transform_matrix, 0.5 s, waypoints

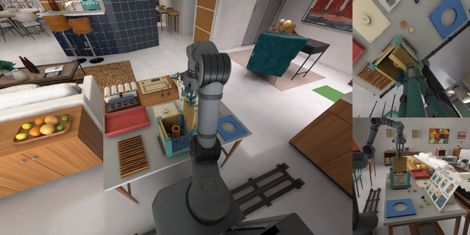R 520 -157 355, -1 1 -100, -1 -100 -1, 20. Base. Camera 14 139 874, 62 -25 -74, -37 -93 0
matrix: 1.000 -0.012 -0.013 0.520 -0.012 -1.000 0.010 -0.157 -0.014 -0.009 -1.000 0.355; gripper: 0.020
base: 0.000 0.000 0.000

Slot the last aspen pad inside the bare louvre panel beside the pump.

matrix: 1.000 -0.013 -0.012 0.519 -0.013 -1.000 0.009 -0.158 -0.012 -0.009 -1.000 0.253; gripper: 0.016
